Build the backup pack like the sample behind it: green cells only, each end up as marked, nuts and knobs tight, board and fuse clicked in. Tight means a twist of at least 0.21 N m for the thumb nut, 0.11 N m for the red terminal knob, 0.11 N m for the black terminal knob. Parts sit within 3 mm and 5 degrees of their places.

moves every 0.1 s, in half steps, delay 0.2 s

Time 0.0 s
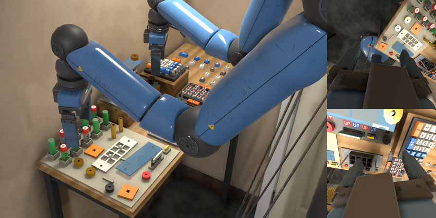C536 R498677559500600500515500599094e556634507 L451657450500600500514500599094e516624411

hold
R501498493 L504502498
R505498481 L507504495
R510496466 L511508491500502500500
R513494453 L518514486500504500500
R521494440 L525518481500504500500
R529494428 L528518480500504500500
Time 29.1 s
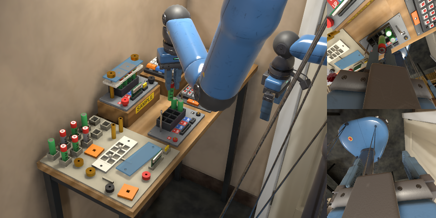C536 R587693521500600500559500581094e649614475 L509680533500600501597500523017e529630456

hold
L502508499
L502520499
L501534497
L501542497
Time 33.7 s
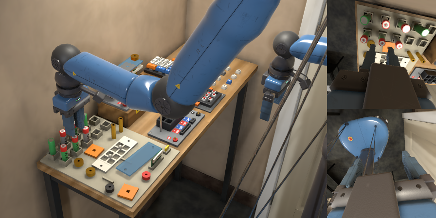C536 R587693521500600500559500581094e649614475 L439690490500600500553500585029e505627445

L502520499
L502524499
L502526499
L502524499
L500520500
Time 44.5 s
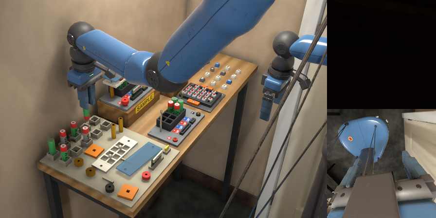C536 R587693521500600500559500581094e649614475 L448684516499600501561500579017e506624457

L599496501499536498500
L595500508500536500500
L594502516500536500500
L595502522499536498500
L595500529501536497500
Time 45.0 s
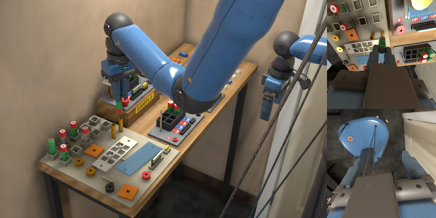C536 R587693521500600500559500581094e649614475 L475680517499600500584501554017e521630450

L592500533502532499500
L585500532500526500500
L572500530500520500500
L552500523499512498500
L531500514501506497500
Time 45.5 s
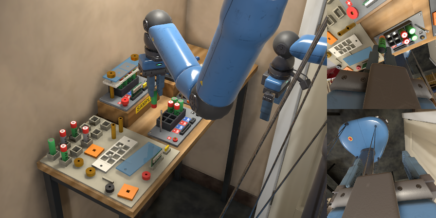C536 R587693521500600500559500581094e649614475 L500680525499600500596501527017e528632451

L513500506
L503500501
L500500500500500500500
L500498500
L500500500
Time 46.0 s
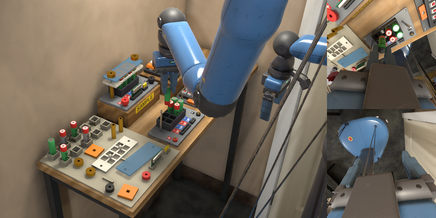C536 R587693521500600500559500581094e649614475 L506680528500600501597500523017e529631452

L500508500
L500520500499500503500
L500534500
L499544498
L499540498
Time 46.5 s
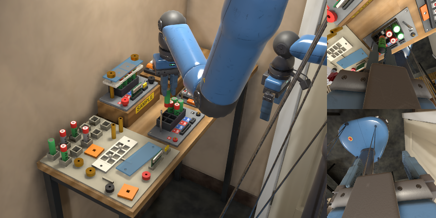C536 R587693521500600500559500581094e649614475 L506685528499600500597501523017e529631451

L500534500
L500534500
L500534500
L500528500
L500522500
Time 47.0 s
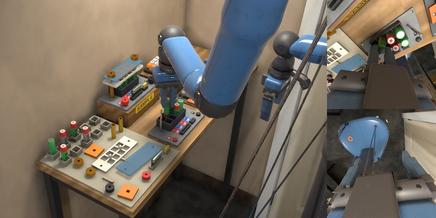C536 R587693521500600500559500581094e649614475 L505696528499600500597501523017e529631451

hold
L500502500
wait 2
L500502500500500500510
L500502500500500500506
hold
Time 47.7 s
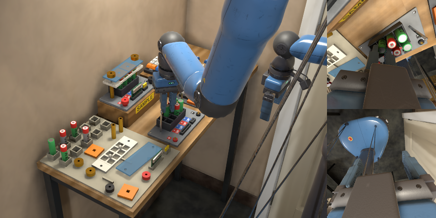C536 R587693521500600500559500581094e649614475 L505698528499600500597501523017e529631451

L500500500
L500490500
L502478499
L486470492500498500506
L461464481500492500500
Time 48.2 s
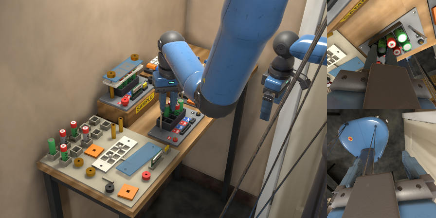C536 R587693521500600500559500581094e649614475 L506696528499600500597501523023e529632451

L436468468500486500500
L416482458500480500500
L406494452500476500500
L403498451500474500500
L403500451500472500500
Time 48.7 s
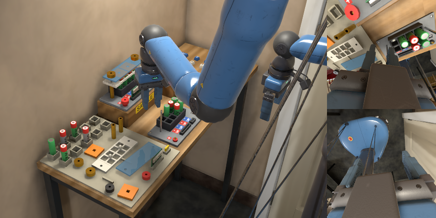C536 R587693521500600500559500581094e649614475 L487690519499600501593501537029e525632447

L405500450498470501500
L406498452498468501500
L404498453500468500500
L403498451500468500500
L403500451500470500500
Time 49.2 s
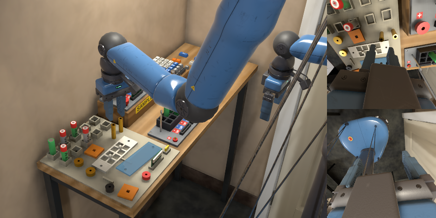C536 R587693521500600500559500581094e649614475 L460690505499600500578500562029e516630447

L403500451500472500500
L403498451498472501500
L410498455498476501500
L419498459500482500500
L436498468501488502500
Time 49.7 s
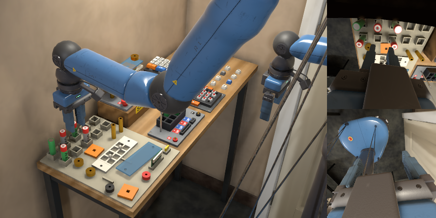C536 R587693521500600500559500581094e649614475 L436690493500600500560500580029e504626448

L456498479499492503500
L475498489
L493498495
L499498498500500500500
hold
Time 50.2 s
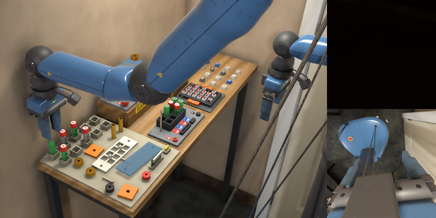C536 R587693521500600500559500581094e649614475 L423690486499600500553500585029e493621448

hold
L503508501
L503514501
L503520498
L502524499
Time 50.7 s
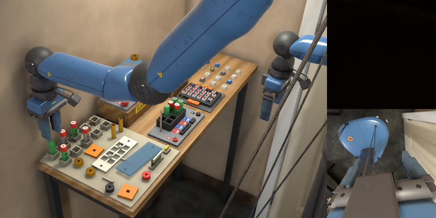C536 R587693521500600500559500581094e649614475 L423691486500600500553500585029e493621448

L502526499
L500524500
L500520500
L502516499
L500508500
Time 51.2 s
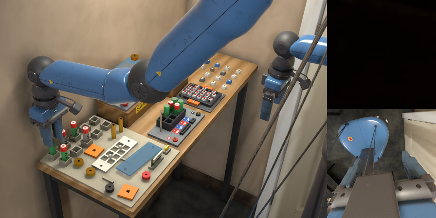C536 R587693521500600500559500581094e649614475 L424698486500600500553500585029e492620449

hold
hold
L502500499500500500484
hold
hold
hold
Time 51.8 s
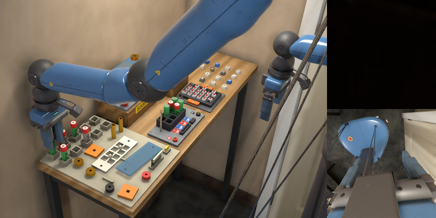C536 R587693521500600500559500581094e649614475 L424699486500600500553500585029e492620449

hold
hold
hold
hold
L500488500
L500472500
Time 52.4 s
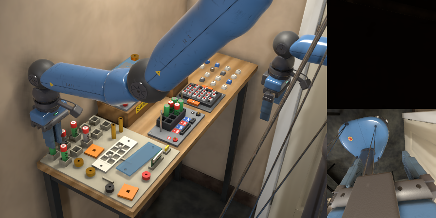C536 R587693521500600500559500581094e649614475 L424699486500600500553500585017e492620449

L505452501500502500500
L519440505500506500500
L549446513500512500500
L575460519499516498500
L592474524499520498500
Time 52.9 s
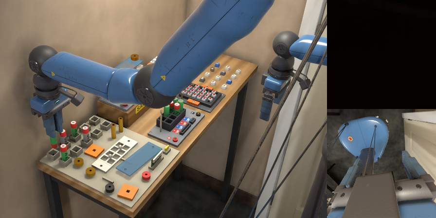C536 R587693521500600500559500581094e649614475 L429687487499600500557500582017e498624447

L595482526500522500500
L596488528500524500500
L596488528499526498500
L595488529499528498500
L592486533502528499500
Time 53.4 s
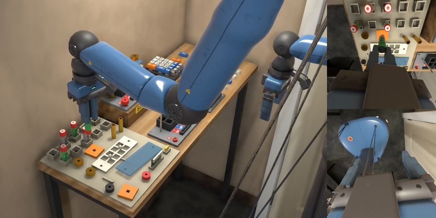C536 R587693521500600500559500581094e649614475 L452682494499600500572501570017e512630443

L591486538502528499500
L591486543500528500500
L588488546499528498500
L585488548499526498500
L584486551500524500500
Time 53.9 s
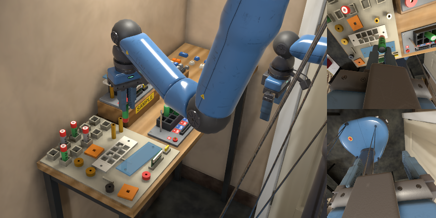C536 R587693521500600500559500581094e649614475 L480678505499600500589501546017e525634441

L583486552502522499500
L582486555502520499500
L581490553502518499500
L570506546499514498500
L554522534499508498500
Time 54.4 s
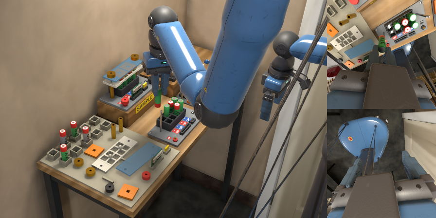C536 R587693521500600500559500581094e649614475 L503674520499600501596501526017e530633446

L530526520
L511524507
L503514501
L499504498
hold
